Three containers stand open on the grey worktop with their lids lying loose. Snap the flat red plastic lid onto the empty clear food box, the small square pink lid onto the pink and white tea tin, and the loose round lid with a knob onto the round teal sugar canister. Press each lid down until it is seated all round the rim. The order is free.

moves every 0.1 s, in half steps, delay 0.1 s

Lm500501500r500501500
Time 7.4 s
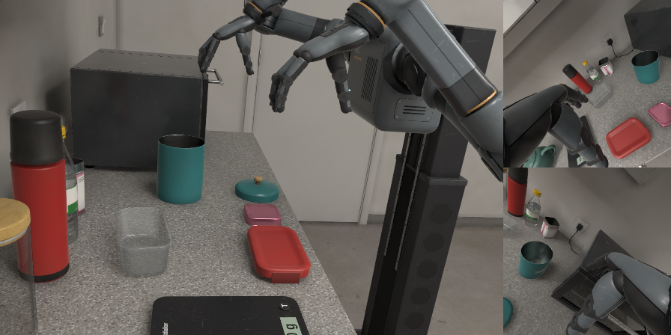C519 R488540555500600500401500486096t517487622i529606624m506607625r482607621e512510647 L528536444501600499599499514096t517513622i529394623m506393625r482393621e617550443

L485506505500502500500t500495502i499506501m500506500r501506500
L461514510500506500500t500489502i499511501m500512500r501512500
L435522517500508500500i499511501m500512500r501512500
L416528522501510503500t500489500i499512500m500512500r501512500
L406532525500512504500t500490500i499512500m500512500r501512500
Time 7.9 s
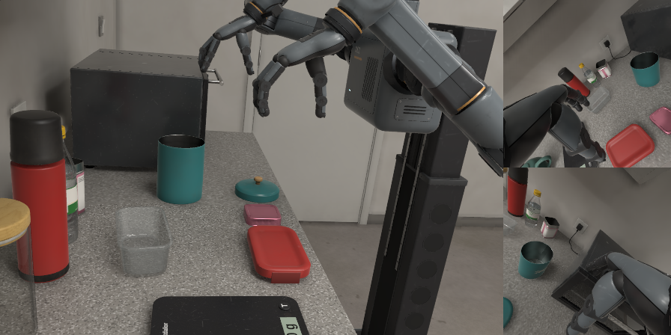C519 R488540555500600500401500486096t517487622i529606624m506607625r482607621e512510647 L518540446501600500600499509080t517502624i528406625m506406625r483406621e614547441

L405534526500514504500t500490500i499511500m500512500r501512500
L405534526500514504500t500489500i499511500m500512500r501512500
L403532526500512504500t500490500i499512500m500512500r501512500
L403532526500512504500t500490500i499511500m500511500r501510500
R499500502 L404532524500512504500t500491500i499506500m500505500r500505500e427484499
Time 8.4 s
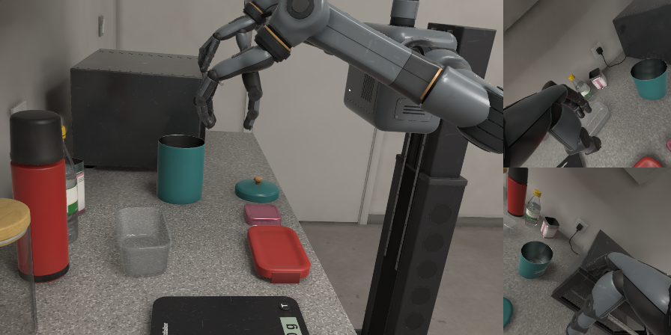C519 R488540555500600500401500486096t517487622i529606624m506607625r482607621e512510646 L489550455499600500600500495041t517485624i526427625m506427625r485427621e597532437

L403532521502512505500t500498500r500503500
L402534523502514505500t501488498i499508498m500505499
L403536526500514506500t500497500i500501500m500501500
L403534528500512506500t500493498i500503499m500502499
L403534528500512504500t499502500i500496500m500499500
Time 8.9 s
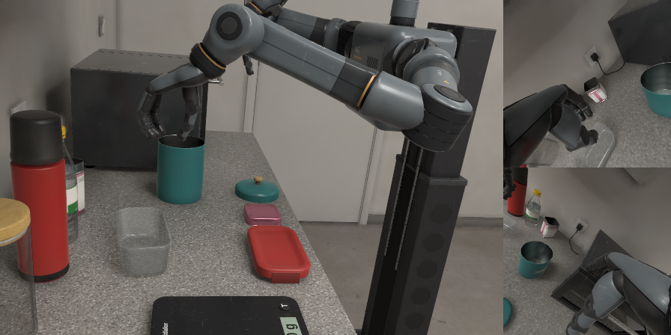C519 R488540555500600500401500486096t517487622i529606624m506607625r482607621e512510647 L463559461497600501598503483027t517475623i525433624m506431624r485430621e573538441

L403534528500514504500i500497500
L403534528500514504500
L403534528500514504500
L403534528500512504500
L405534526500512504500
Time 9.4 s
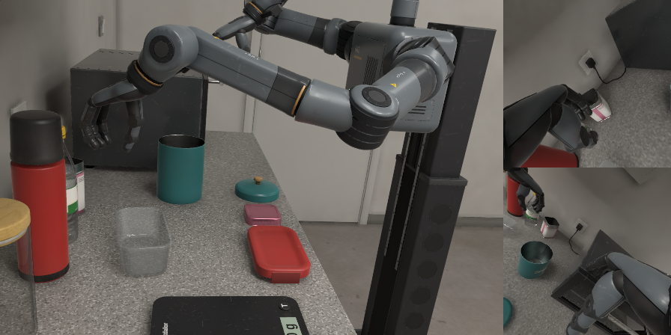C519 R488540555500600500401500486096t517487622i529606624m506607625r482607621e512510647 L439567468496600502596504471030t517477623i526430624m506430624r485430621e553542452

L419528523499512504500
L438520520499508504500
L462512513499504504500
hold
L499500502
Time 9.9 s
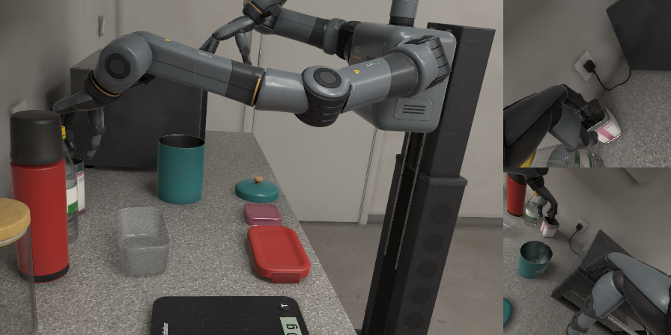C519 R487540555500600500401500486096t517487622i529606624m506607625r482607621e512510647 L422573473494600502593506463030t517477623i526430624m506430624r485430621e535537469

hold
hold
L497512507500502500500
L495530517498506499500
L495538517498506499500
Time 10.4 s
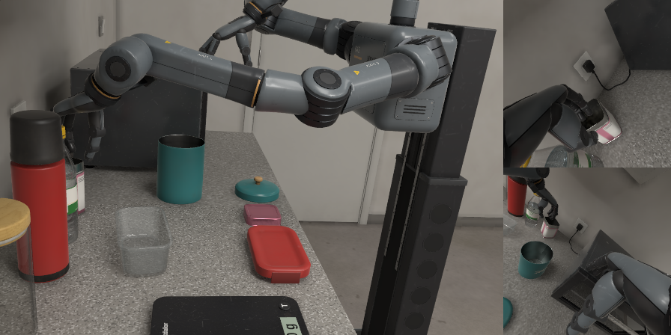C519 R488540555500600500401500486096t517487622i529606624m506607625r482607621e512510647 L422574474494600502592506462030t517477623i526430624m506430624r485430621e535538470

L496536509
L499530502
L503524499
L503514499
hold
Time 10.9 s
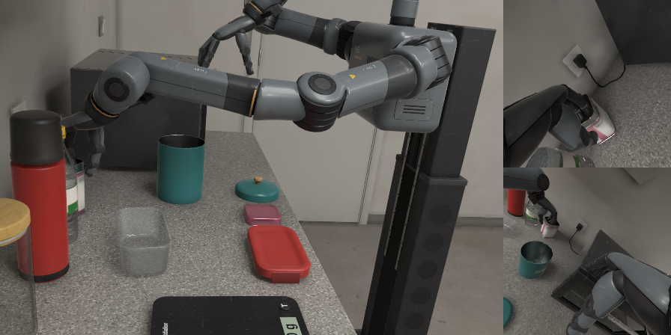C519 R488540555500600500401500486096t517487622i529606624m506607625r482607621e512510647 L421583476494600501592506460030t517477623i526430624m506430624r485430621e534541472

L499500502
hold
Li500499500r500501500
Lt500496500i500504500m500504500r500505500
Li500504500
Lm500504500r500505500
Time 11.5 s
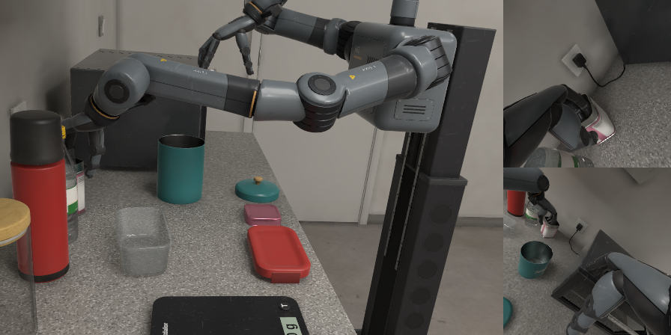C519 R488540555500600500401500486096t517487622i529606624m506607625r482607621e512510647 L421583476494600501592506460029t517476623i526430624m506431624r485431621e534541472

Lt500497500i500504500m500504500r500505500
Lt500497500m500504500r500505500
Li500504500m500504500r500505500
Lt500497500i500504500m500504500r500505500
Lt500497500i500504500m500504500r500506500
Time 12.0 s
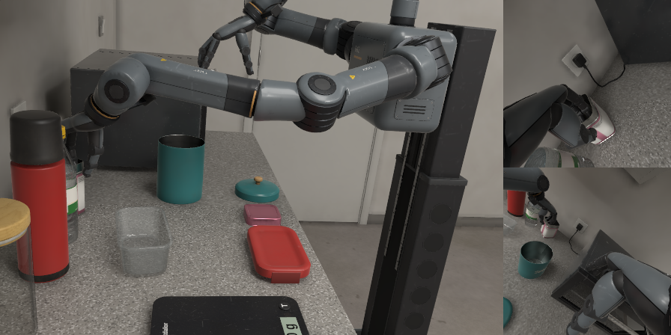C519 R488540555500600500401500486096t517487622i529606624m506607625r482607621e512510647 L421583476494600501592506460016t517471623i525437624m506438624r486440621e534541472

Lt500497500i500504500m500504500r500500499
Lt500497500i500504500m500504500
Lt500496500i500504500m500504500r500498500
Li500499500m500505500
Lt500496500i500498500m500505500
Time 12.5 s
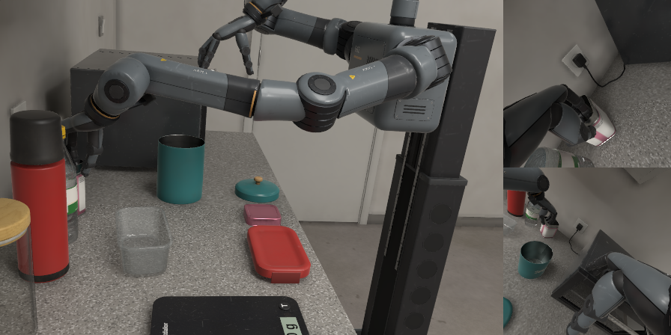C519 R488540555500600500401500486096t517487622i529606624m506607625r482607621e512510647 L421583476494600501592506460005t517466623i524443625m506445625r486441621e534541472

Lt500496500m500499500
Lt500496500m500499499
Lt501494498i500504499m500503499r500502499
Lt502483493i499511496m500508497r500503499
Lt503474487i499516493m500511495r500504498
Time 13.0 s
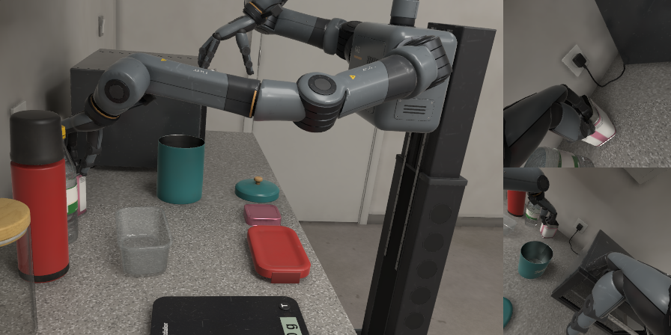C519 R488540555500600500401500486096t517487622i529606624m506607625r482607621e512510647 L421583476494600501592506460001t517461623i524442624m506445625r486442621e534541472

L505498504500496500500t503473487i499515494m500511495r500503499
L514498512500492500500m500512494
L528498522500486500500
L538498528500478500500t504474487
L537498530500478500500e544524462
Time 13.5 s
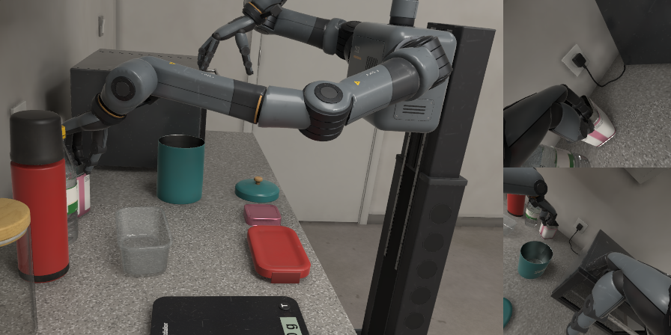C519 R487540555500600500401500486096t517487622i529606624m506607625r482607621e512510647 L424583478494600501594506466000t517460622i524444624m506447625r487445620e539545468

L533498526500482500500
L519500516501488498500
L508500507
R500500500
hold
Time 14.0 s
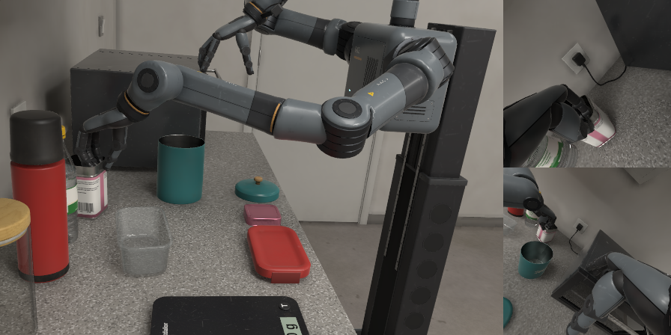C519 R488540555500600500401500486096t517487622i529606624m506607625r482607621e512510647 L431583483494600500598506481000t517459622i524444624m506447625r487445620e546549461

Lt503476489i499514494r500501500
L499498502t502488495i499507497m500506497
Lt500501500i500499500m500501500r500499500
L499496502m500499500
Lt500501500i500498500m500498500r500497500
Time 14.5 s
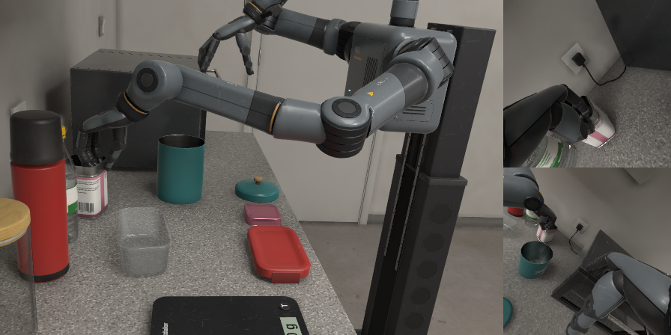C519 R488540555500600500401500486096t517487622i529606624m506607625r482607621e512510647 L431583484494600500598506480001t517462623i524443624m506446625r487444620e546549462

L502494501t500501500i500498500m500497500r500497500
L502492501t500502500i500497500m500497500r500496500
L500478500t500510500i501491501m500489500r499491501
L497456501500502500500t500515501i501486501m500485500r499487501
L499430502500512500500t500518501i502482501m500482500r499483501
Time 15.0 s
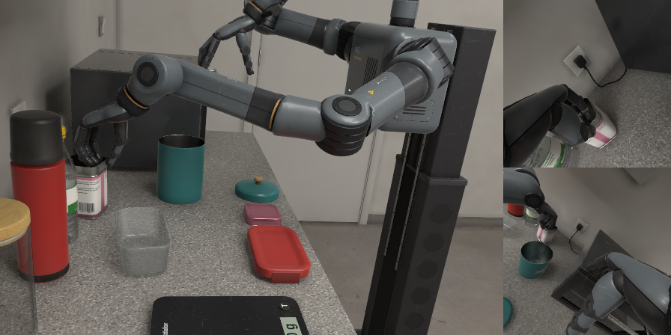C519 R488540555500600500401500486096t517487622i529606624m506607625r482607621e512510647 L431579484494600500598506480015t517468623i525436625m506438625r486436620e545548461

L504410501500526500500t500518501i502482500m500486500r498481500
L524418505498534499500t500519500i502482500m500484500r499486501
L551446508498536499500t500519500i502482500m500482500r498483500
L574480508499534497500t500518500i502483500m500480500r498482500
L592504507499534497500t500517498i501488499m500481499r498483499
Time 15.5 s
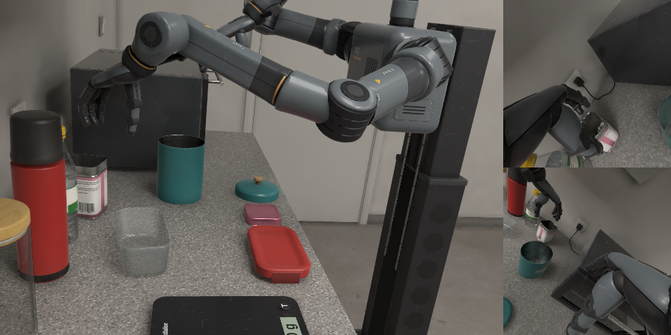C519 R488540555500600500401500486096t517487622i529606624m506607625r482607621e512510647 L438561485494600500589505455073t517498624i528406626m506410625r483409622e546541458

L602516509499534497500t500512497i501492498m500487499
L606520510499534497500r499493500
L605520512500534496500t500503499m500497500e574504461
L602520513500534496500e573498465
L603522511500534496500
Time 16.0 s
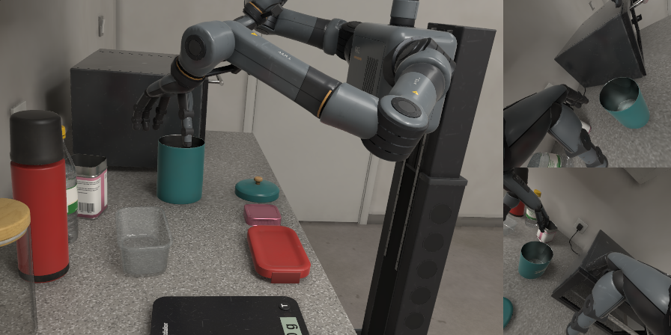C519 R488540555500600500401500486096t517487622i529606624m506607625r482607621e512510647 L469566487496600500568503427096t517513622i529396624m506393625r482393621e568544444

L603524511500534496500
L603526511500534496500
L602530509500534496500
L600534508500534496500
L600538508499534497500
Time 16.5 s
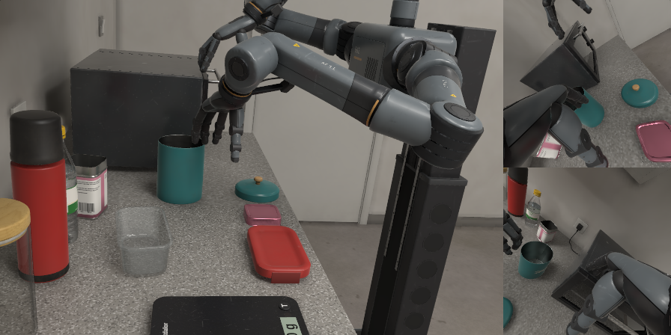C519 R488540555500600500401500486096t517487622i529606624m506607625r482607621e512510647 L494572489498600500545501410096t517513622i529396624m506393625r482393621e584543440

L595544506499534497500
L585552504498534495500
L561554503498530495500
L532552502499522497500
L513538501499514497500
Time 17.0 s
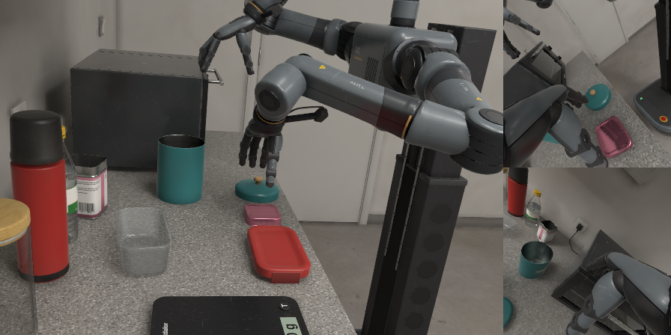C519 R488540555500600500401500486096t517487622i529606624m506607625r482607621e512510647 L515585490499600499516499401096t517513622i529396624m506393625r482393621e600544439

L504518500i500498499
hold
hold
hold
hold
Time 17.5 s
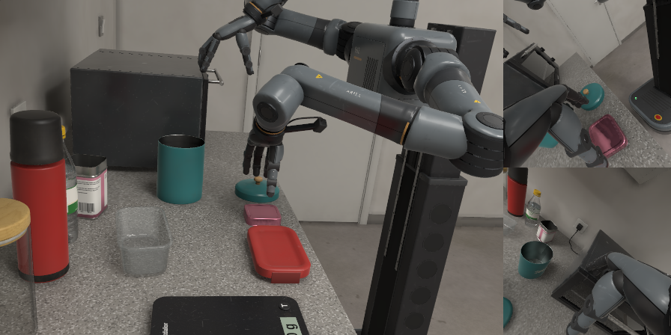C519 R488540555500600500401500486096t517487622i529606624m506607625r482607621e512510647 L516589490500600498512498401096t517513622i529398625m506393625r482393621e600546439

hold
hold
hold
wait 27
L501520498
L502542494
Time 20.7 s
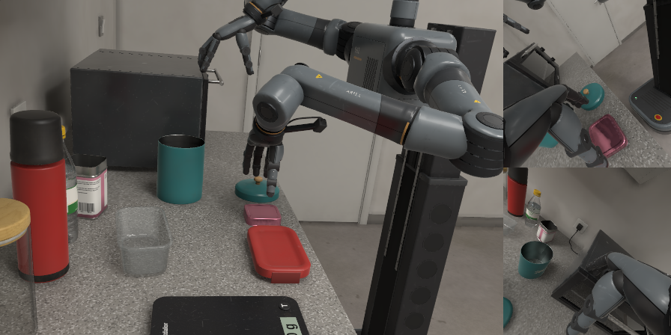C519 R488540555500600500401500486096t517487622i529606624m506607625r482607621e512510647 L516590490500600498512498401096t517513622i529398625m506393625r482393621e600546439

L505556493
L505560493e507512505
L501548496
L501532498
L502522501
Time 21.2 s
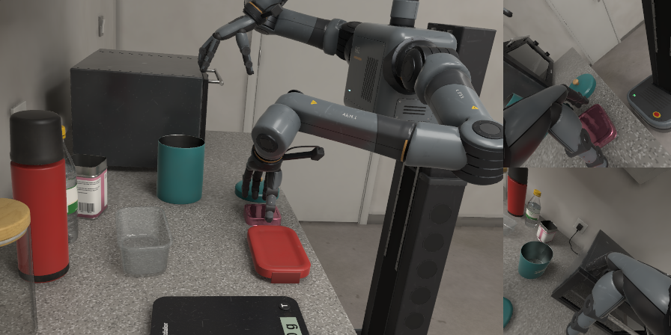C519 R488540555500600500401500486096t517487622i529606624m506607625r482607621e512510647 L516603489500600499512499401096t517513622i529398625m506393625r482393621e601550441

L500518500
L500510500
hold
hold
hold
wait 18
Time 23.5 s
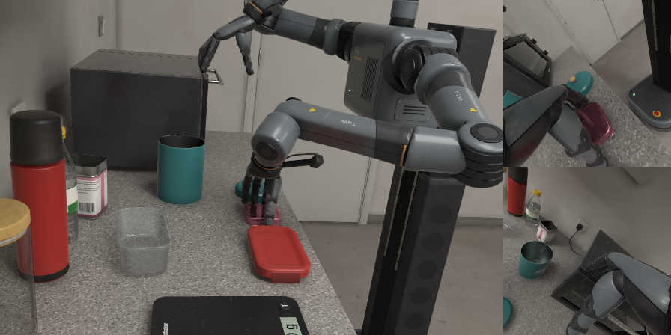C519 R488540555500600500401500486096t517487622i529606624m506607625r482607621e512510647 L516606489500600499512499401096t517513622i529397624m506393625r482393621e601551441

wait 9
Lt500488502i500504500m500506500r501506500
Lt500483502i499510500m500511500r501512500
Li499510500m500512500
Lt500495500i499507499m500512500r501511499
Lt500494500i500498500m500499500r500503500
Lt501480501i500504502m500501500
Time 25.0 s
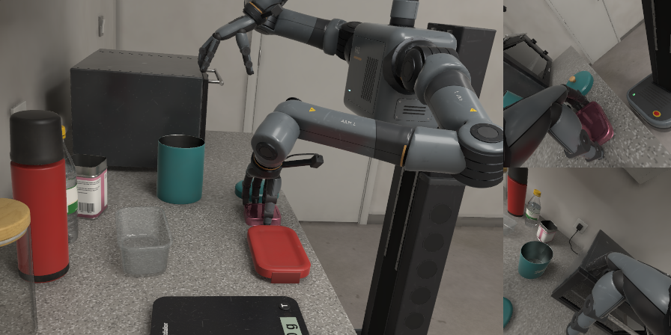C519 R488540555500600500401500486096t517487622i529606624m506607625r482607621e512510647 L516606489500600499512499401078t517501623i528406625m506406625r483408621e601551441

Lt502468499i499512502m500504500r500498500
Lt502469498i499518502m500509500r500506500
L499486502t502468496i498522501m500513500
L499458504500498500500r501507501
L499430504500490500500r501507501
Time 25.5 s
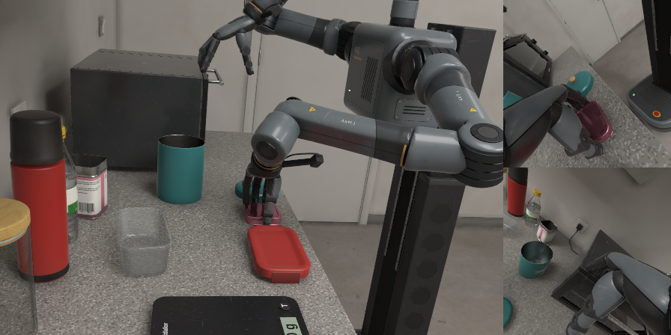C519 R488540555500600500401500486096t517487622i529606624m506607625r482607621e512510647 L516603489500600499512499401076t517496624i528404626m506403625r483406621e601549441

L499408502500478500500i499519501
L493400501500470500500
L482400501502468501500
L461414499503466499500
L436434498501464498500t502468497i499518501m500510500r500504500
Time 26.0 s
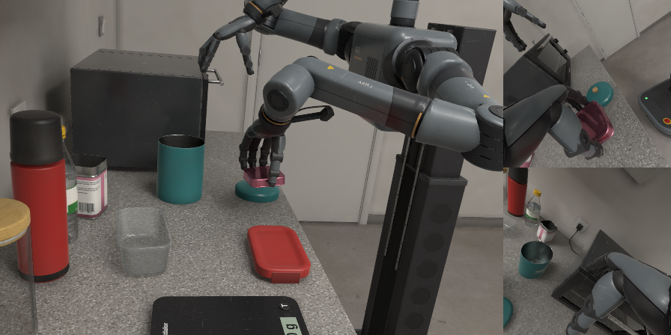C519 R488540555500600500401500486096t517487622i529606624m506607625r482607621e512510647 L514581489500600499533499405075t516497624i528405626m506404625r483408621e603542438

L414456493500464500500
L400474492500466500500t502469497i499517501
L395484492502468501500t503468497i499518501
L393488491501468503500
L396490490499468502500
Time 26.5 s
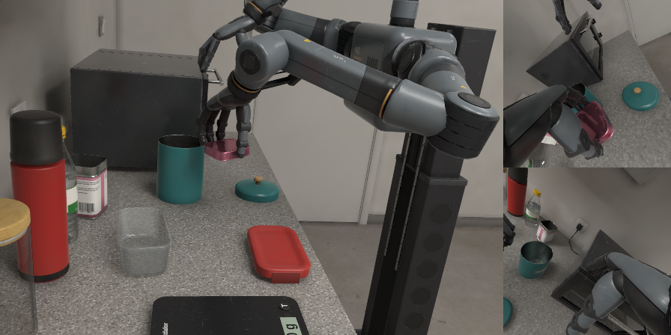C519 R488540555500600500401500486096t517487622i529606624m506607625r482607621e512510647 L492569488501600499561498421075t516497624i528405626m506404625r483408621e586539438

L396492490499468502500
L394494490499468502500
L394496490499468502500
L394496490499466502500t502467497i499519501
L394496490499468502500
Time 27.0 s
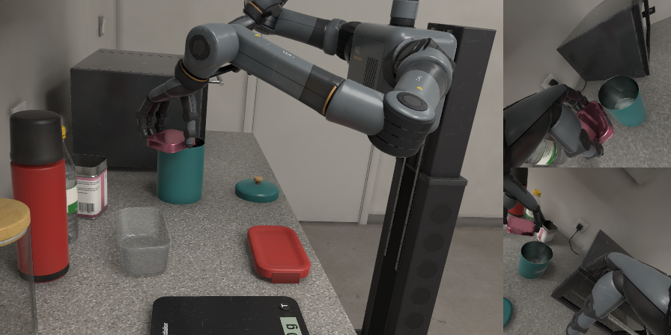C519 R488540555500600500401500486096t517487622i529606624m506607625r482607621e512510647 L463566486502600500582498443075t517497624i528405626m506404625r483408621e564542446

L394494490499468502500
L394496490499468504500
L399502489497468503500t503466496
L407512490497466501500
L429524493497470501500
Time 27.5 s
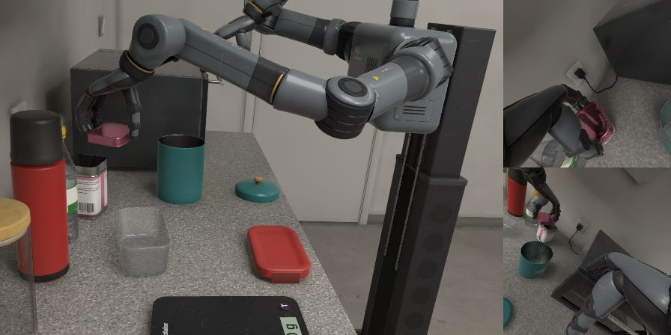C519 R488540555500600500401500486096t517487622i529606624m506607625r482607621e512510647 L434565483501600500596499471075t516497624i528405626m506404625r483408621e542539460

L460538497497476501500
L486536498499486502500
L498520499499494502500t503468497
hold
hold
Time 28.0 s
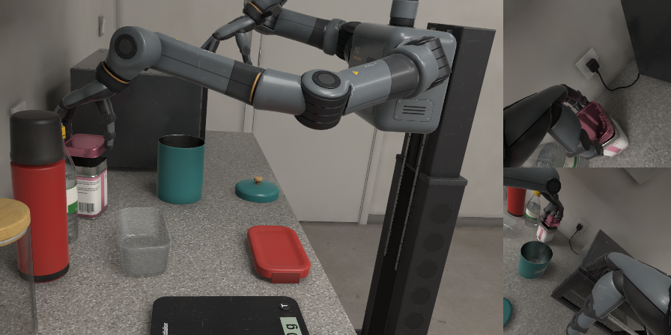C519 R488540555500600500401500486096t517487622i529606624m506607625r482607621e512510647 L424571482501600500599499490075t517497624i528405626m506404625r483408621e536539469

hold
hold
L500500500497500501500t503467497
L502502501491500505500
L502502505485498509500
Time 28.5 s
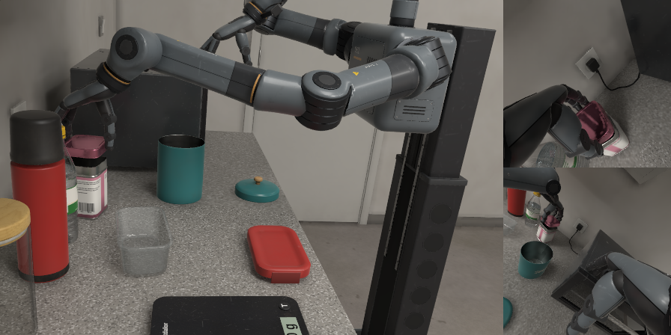C519 R488540555500600500401500486096t517487622i529606624m506607625r482607621e512510647 L423571482500600498599500490075t517497624i528405626m506404625r483408621e536540468

L502502505483496510500
L502504505483496510500
L502506505485498511500
L505510504487500512500
L506512502489500511500
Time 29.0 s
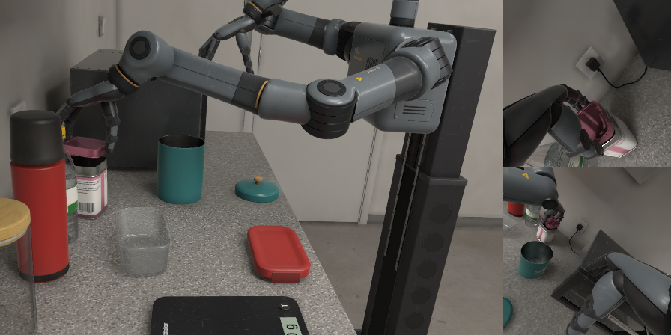C519 R488540555500600500401500486096t517487622i529606624m506607625r482607621e512510647 L424572483491598485599508492075t517497624i528405626m506404625r483408621e539543466

L504512501494500509500
L502510501e507502494
L500510500
L496508499
L495506496
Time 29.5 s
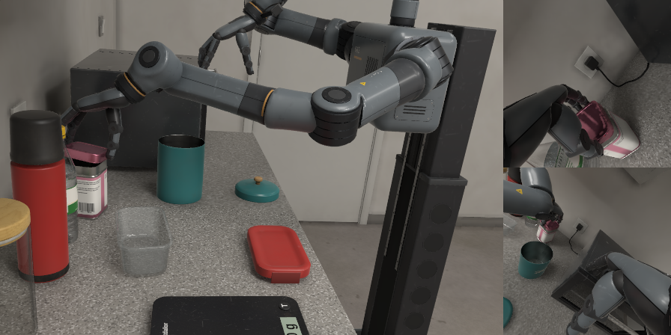C519 R488540555500600500401500486096t517487622i529606624m506607625r482607621e512510647 L424575483485597480599514491075t517497624i528405626m506404625r483408621e542545464

L493502495503500497500
L494504493507500492500t503466496i499520501
L495504496509500489500
L497506497510500487500
L496510499512500487500
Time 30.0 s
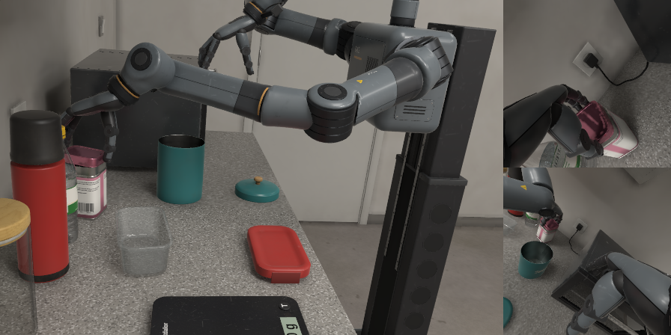C519 R488540555500600500401500486096t517487622i529606624m506607625r482607621e512510647 L423577482491598485599507491075t517497624i528405626m506404625r483408621e538543467

L498508499510500491500
L500510500507500494500t503468497
L502510501
L502510501501500498500
L502510501
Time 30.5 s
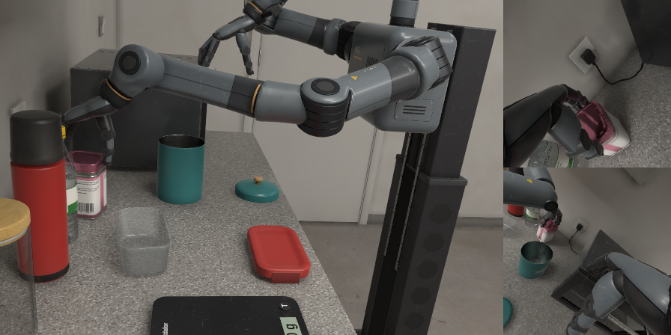C519 R488540555500600500401500486096t517487622i529606624m506607625r482607621e512510647 L422579482498600491600501492075t517497624i528405626m506404625r483408621e537543469

L502510501
L503514499
L501518498
L501524498
L501526498
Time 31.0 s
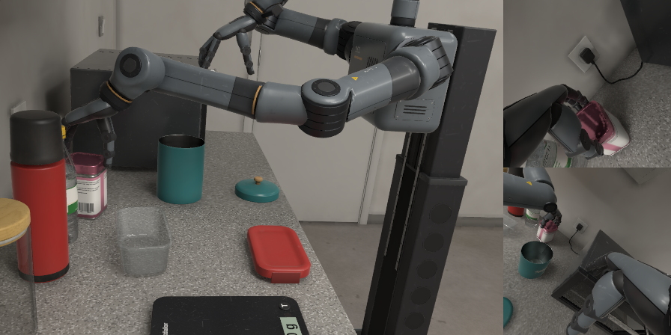C519 R488540555500600500401500486096t517487622i529606624m506607625r482607621e512510647 L423580482498600491600502491075t517497624i528405626m506404625r483408621e537543469

L501526498
hold
hold
R516498481500492500500t500503501i500497501m500496500r500496500 L501514498t502479499i499513501m500506500r500503500
R539494462500484500500t500509502i499491501m500491500r501491500 L501506498t500495500i500503500m500502500r500501500
R559496444500476500500t500511501i499489501m500488500r501488500 L501504498t500501500i500499500m500499500r500499500
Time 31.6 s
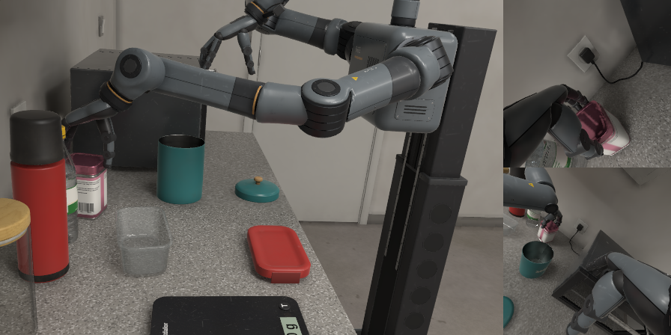C519 R491539553500600499402499482096t517489622i529604624m506605625r482604621e511510644 L422580482498600491600501492076t516497624i528405625m506404625r483408621e536543469

R571504436500470500500t500511501i499488500m500488500r501489500 L501498498t500501500i500499500m500499500r500498500
R569526435500466500500t500511500i499489500m500488500r501488500 L502478501t500501500i500498500m500498500r500498500
R557552439500466500500t500511500i499489500m500488500r501488500 L504454501t500502500i500499501m500497500r500497500
R537574446498468499500t500511500i499489500m500488500r501488500 L516436498t500508500i500496500m500493500r499493500
R522588455498468499500t500511500i499489500m500488500r501488500 L536436491503502499500t500514498i501494498m500492500r499491500
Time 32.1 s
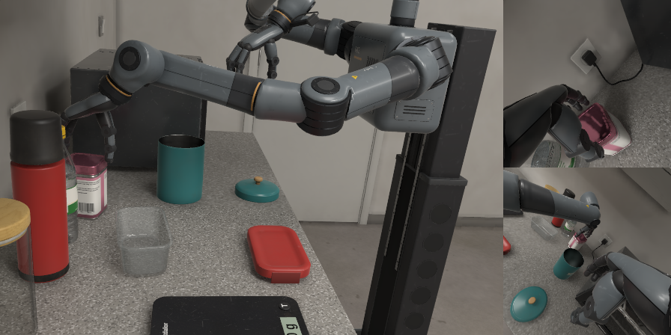C519 R506545537499600500410500457064t517506624i527586625m506587625r484586621e508512634 L423576482498600491600501492082t516500623i528401625m506401625r483405621e536541469

R516596461498470499500t500510500i500495500m500495500r500495500 L563454482503502497500i501494498e545492443
R513598462500472500500t500508500i500495500m500495500r500495500 L583472475503502497500t501506499r499494500e566502432
R511598461500472500500t500504499i500495499 L593480473503502497500e575502433
R511594463498472499500t500499500i500498500m500498500 L593480473
R506576474498478499500t500503500i500498500m500499500 L591480472503502497500
